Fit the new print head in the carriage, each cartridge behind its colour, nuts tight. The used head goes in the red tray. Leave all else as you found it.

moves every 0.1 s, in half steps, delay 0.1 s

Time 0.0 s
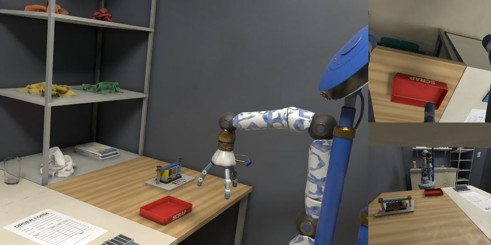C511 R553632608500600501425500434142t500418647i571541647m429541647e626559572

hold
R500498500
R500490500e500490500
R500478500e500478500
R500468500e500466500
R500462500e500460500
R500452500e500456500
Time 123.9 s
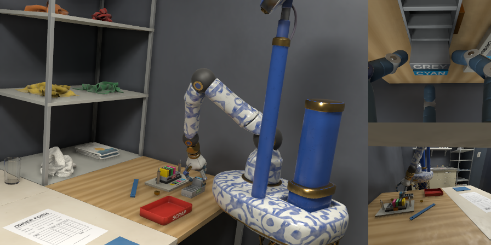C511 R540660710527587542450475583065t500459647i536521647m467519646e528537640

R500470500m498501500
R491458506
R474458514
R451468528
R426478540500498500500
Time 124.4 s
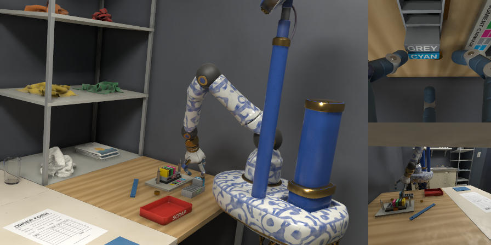C511 R537652712527587542450475583066t500459647i536521647m465520646e532531640

R412484550
R407486551
R407488551500498500500
R407488551
R420490546501498503500
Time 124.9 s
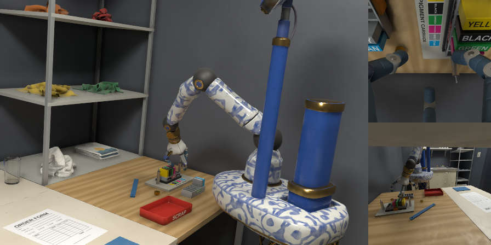C511 R511647726527587542449476583066t500459647i536521647m465520646e528539649

R439494534
R464498519
R483502508502498501500
hold
hold
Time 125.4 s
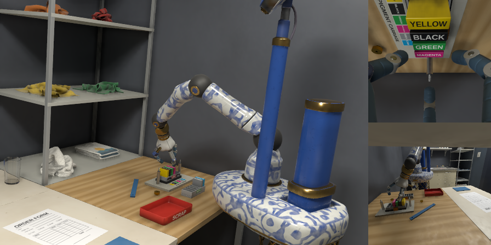C511 R502647731526587543449475582066t500459647i536521647m465520646e526544653

hold
R510512514
R519526526500498500500
R519530529
R512528522
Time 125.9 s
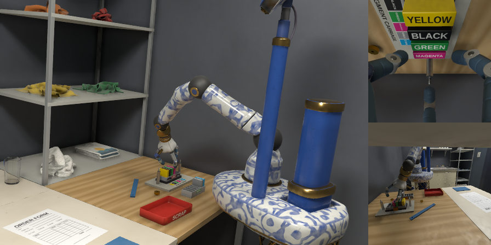C511 R505650734526586543448475582066t500459647i536521647m465520646e526545655

R508524513
R504522508
R502512504
R502504501
hold
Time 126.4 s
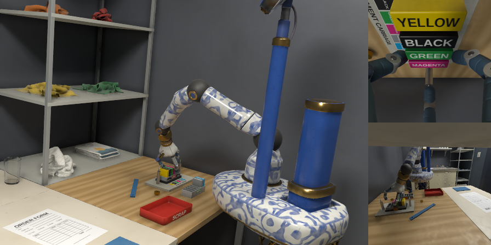C511 R506655737525586543448475581066t500459647i536521647m465520646e525549658

hold
Rt500503500i498498500m502499500
Rt500505500i496497500m504498500
Rt500505500i496497500
Rt500505500i495497500m504498500
Rt500505500i495497500m504498500
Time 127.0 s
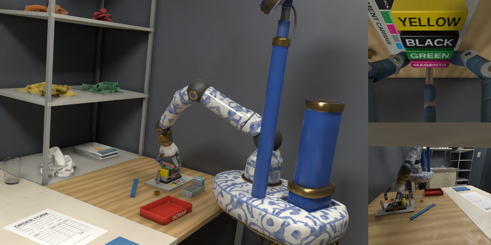C511 R506655737525586543448475581058t500464647i532519647m468519646e525549658

Rt500500499i499500500m504498500
Rt500502499i498498499m501499500
Rt500505499i494495498m504497499
R500498500t500508499i491493497m506496498
R500482500
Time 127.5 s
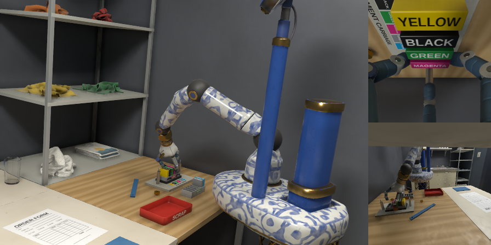C511 R506655737525586543448475581051t500466647i530518647m474515646e525549658

R500466500t500508498i491493497m505497498
R500456500
R500452500
R506440494i492491497
R515432484
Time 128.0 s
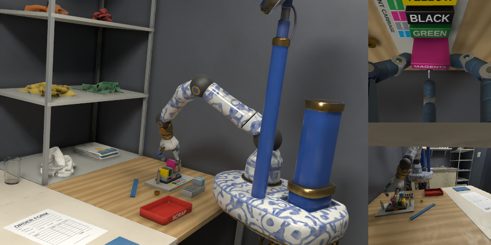C511 R506644736525587543448474581046t500467646i529520646m478512644e529541656

R538450460
R562478438
R573500426498502499500i494490498m500500501
R574510424
R574514424
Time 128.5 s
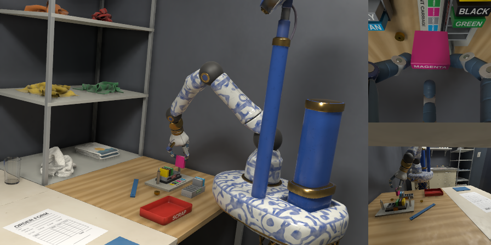C511 R521638721525587543448475582046t500467647i529519647m478512644e536528644

R573514426501504498500
R567516431
R557520442
R536532464
R515542484
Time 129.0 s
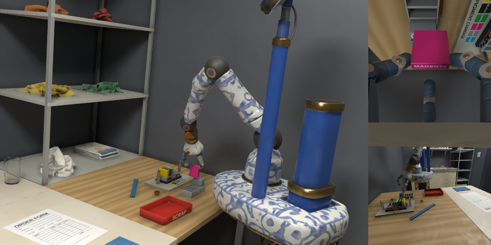C511 R536643706526586543449474582046t500467647i530519647m478512645e539523635

R503546495
R501540498
R500524500
hold
hold
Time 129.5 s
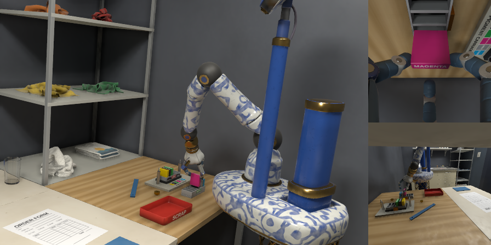C511 R537652705526586543449475582046t500467647i530519647m478512645e532530635

hold
R501506498
R501510496
R501514496
R499512497
R500508500
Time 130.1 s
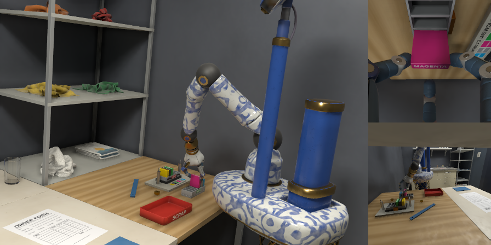C511 R537654704526586543449475582046t500467646i529519647m478512645e531532635

Ri494489497
R500504500
hold
hold
R500498500
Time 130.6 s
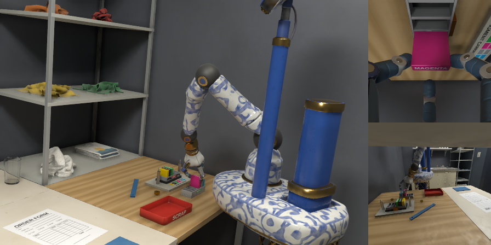C511 R537654704526587543449475582046t500468646i529520646m478512645e531532635

R500492500
R500488500
R500486500
R500490500
hold
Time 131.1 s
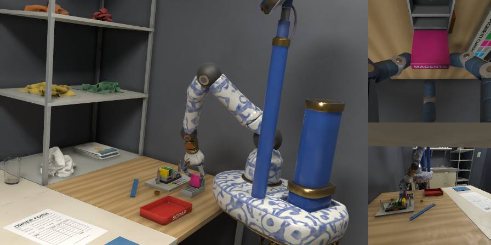C511 R537652704526587543449475582046t500467647i530518646m478512645e532530634

hold
hold
R502506504
R503512507500502500500
R501514506
R502512501
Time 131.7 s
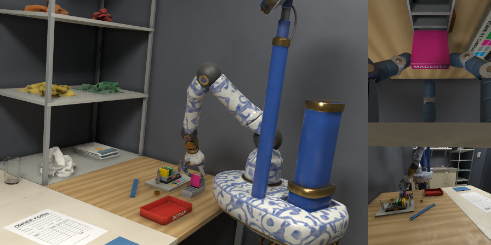C511 R537653705526586543450475583046t500467647i530518646m478512645e532531635

R501508498
hold
hold
hold
R500508500
R500516500
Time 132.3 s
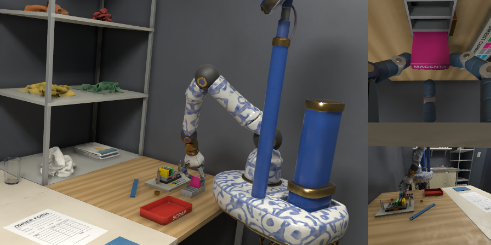C511 R537655705527586543450475583046t500467647i530518646m478512645e530532635

R500520500
R500518500
R500512500
hold
Ri494490498
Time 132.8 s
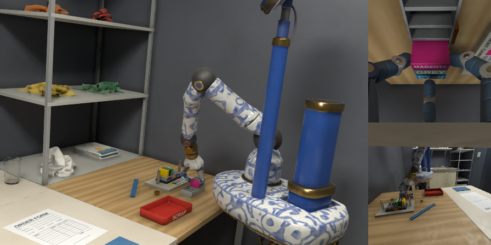C511 R537659705527586543450475583046t500467647i530518646m478512645e528536636

hold
hold
hold
hold
R501502503
hold
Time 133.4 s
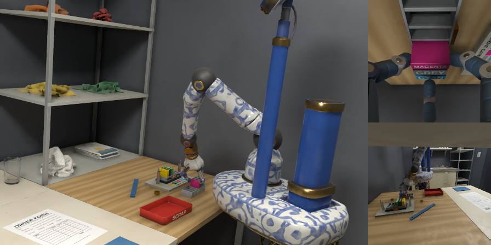C511 R537659705527586543450475583047t500467647i530518646m478512645e528536636

hold
R500500500
hold
R500502500t500504499i497495499
Rt500500499i499500500
Rt500499500i501500500m499501500
Rt500498500i502500500m498501500
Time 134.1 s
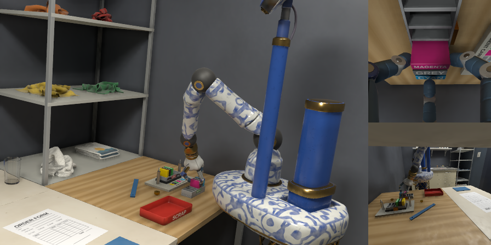C511 R537659705527587543450475583047t500466646i530519647m478512645e528536636

Rt500498500i502500500m497502500
Rt500497500i503501500m497502500
Rt500494500i506503500m490506501
Rt500496500i505502500m490506501
Ri502500500m491505501
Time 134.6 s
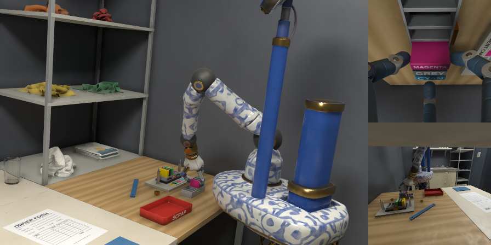C511 R537660705527587543450475583059t500460646i535521647m472516645e528536636

Rm495503501
R500488500
R500470500
R491458506
R476460515
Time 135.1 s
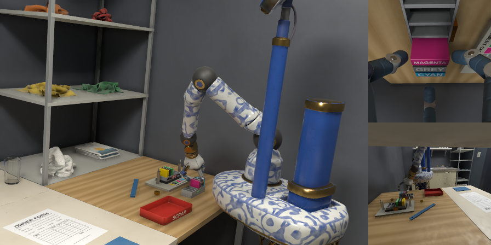C511 R537656705526587543450475583066t500459646i536521647m465520646e531532636

R451470528500498500500
R426480540
R411486549
R406486553500498500500
R408486552
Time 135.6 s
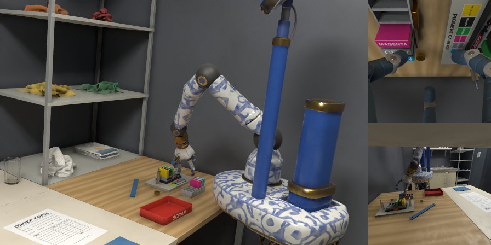C511 R523650713526586543449475582066t500459646i536521647m465520646e531533641

R409486551
R421490544499498502500
R440496533
R465500520
R485500509502498501500
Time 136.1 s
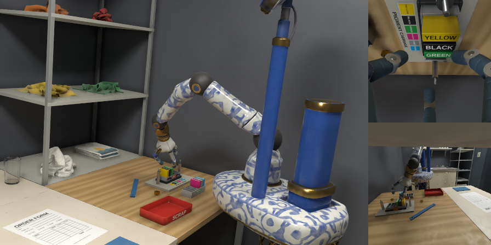C511 R501647725526587542448476582066t500459646i536521647m465520646e527542650

hold
hold
hold
R509514515
R517526528
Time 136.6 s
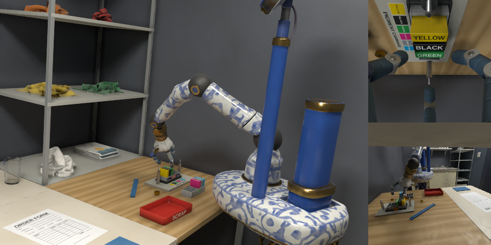C511 R499647726525587543448475581066t500459646i536521647m465520646e526544651

R520532532
R513528523
R509524515
R504522508
R502512504
